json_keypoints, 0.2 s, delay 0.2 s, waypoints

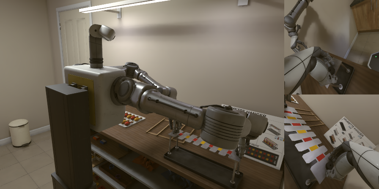R 450 -606 175, 0 0 -100, 93 37 0, 35, tips 14 25 134, 26 76 135, 6 76 136, -11 44 71. L 439 -229 176, 1 1 -100, 51 86 2, 35, tips 14 -25 134, 26 -76 136, 7 -76 135, -11 -43 71. Base. Camera -481 -765 691, 73 63 -27, 66 -75 2
{"right": {"points": [450.0, -606.4, 294.8, 424.9, -616.5, 174.8, 476.0, -596.3, 174.9], "thumb": [14.4, 25.0, 134.2], "index": [26.0, 76.2, 135.4], "middle": [6.4, 76.1, 135.7], "ring": [-10.7, 43.6, 71.0]}, "left": {"points": [437.6, -230.7, 295.8, 453.2, -205.5, 176.3, 425.3, -253.1, 175.3], "thumb": [14.4, -25.0, 134.3], "index": [25.8, -76.5, 135.6], "middle": [6.9, -76.3, 135.1], "ring": [-10.7, -43.5, 71.1]}, "base": [0.0, 0.0, 0.000]}

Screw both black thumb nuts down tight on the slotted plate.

{"right": {"points": [448.3, -606.8, 295.1, 422.4, -616.9, 175.1, 474.5, -596.5, 175.2], "thumb": [13.9, 24.8, 134.3], "index": [26.0, 76.7, 135.4], "middle": [6.2, 75.9, 134.8], "ring": [-11.3, 43.9, 70.3]}, "left": {"points": [440.6, -234.1, 296.1, 456.5, -209.4, 176.5, 428.3, -257.2, 175.8], "thumb": [14.6, -25.1, 134.3], "middle": [6.9, -75.5, 135.2], "ring": [-10.7, -43.4, 71.2]}, "base": [-0.1, 0.1, 0.001]}
